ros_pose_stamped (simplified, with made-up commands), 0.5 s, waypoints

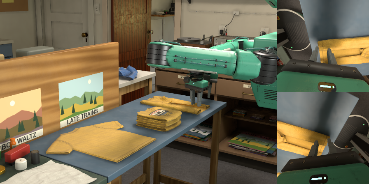R 450 -72 65, 0 8 -100, -86 -50 -4, 32. L 438 52 56, 1 -8 -100, 97 -26 3, 31. Base. Camera -327 1707 579, 54 -80 -25, -83 -56 1
right_pose: {position: {x: 0.4499, y: -0.0723, z: 0.0650}, orientation: {x: -0.867, y: 0.497, z: 0.019, w: 0.035}}
right_gripper: {position: 0.0324}
left_pose: {position: {x: 0.4384, y: 0.0519, z: 0.0558}, orientation: {x: 0.792, y: 0.609, z: -0.022, w: 0.036}}
left_gripper: {position: 0.0305}
base: {forward: 0.0000, left: 0.0000, turn_left: 0.000}

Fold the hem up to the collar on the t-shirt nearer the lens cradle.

right_pose: {position: {x: 0.4436, y: -0.0613, z: 0.0440}, orientation: {x: -0.797, y: 0.603, z: 0.024, w: 0.032}}
left_pose: {position: {x: 0.4382, y: 0.0520, z: 0.0505}, orientation: {x: 0.795, y: 0.605, z: -0.021, w: 0.036}}
